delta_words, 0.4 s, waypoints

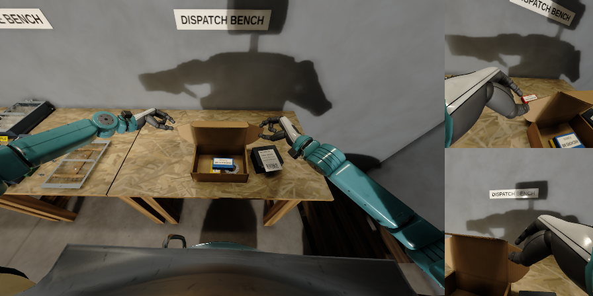R 149 390 398, -70 58 42, 15 -46 88, 11, tips 15 28 124, 15 65 125, 6 43 74. L -216 426 469, 82 57 3, 4 0 -100, 11, tips 15 -29 124, 16 -66 125, 6 -44 74. Base. Head 2 51. Camera 643, 0 78 63, 100 0 0

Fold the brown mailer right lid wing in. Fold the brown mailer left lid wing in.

R right 36 down 9 away 41 tipnear 16 ccw 3 tipleft 5 open 1t500500500i500501500m500500500 L right 0 open 1t500500500i500500500m500500501
